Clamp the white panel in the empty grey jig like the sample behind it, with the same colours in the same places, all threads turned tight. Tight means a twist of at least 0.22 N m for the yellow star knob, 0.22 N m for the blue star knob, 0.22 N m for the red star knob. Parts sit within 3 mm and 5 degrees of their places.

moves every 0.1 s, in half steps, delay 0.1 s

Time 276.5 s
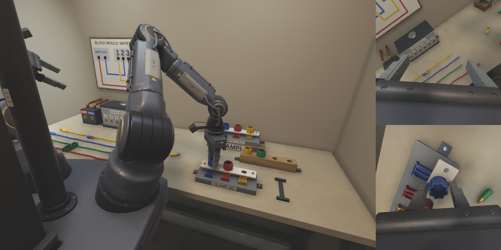C522 R523611417500600500465500594044e464501420 L378533438551556565555537425110e340492323

R500498498500392500500
R500500498500394500500
R500500500500394500500e534470472
R500498498500392500500
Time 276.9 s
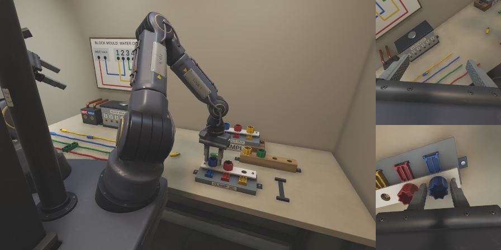C522 R523611417499600500409499542044e471494415 L378533438551556565555537425110e340492323

R500498498500392500500e536474470
R500498498502394500500
R500500498502392500500e538478470
R500500498500392500500
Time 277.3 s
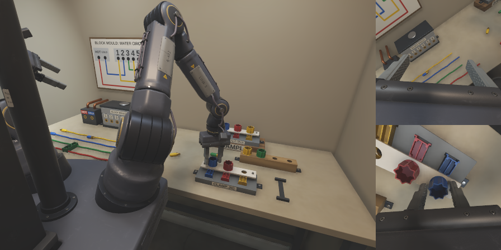C522 R523611417499600501406500465044e479488408 L378533438551556565555537425110e340492323

R500500498500392500500
R500498500502416500500
R500498500500460500500
hold
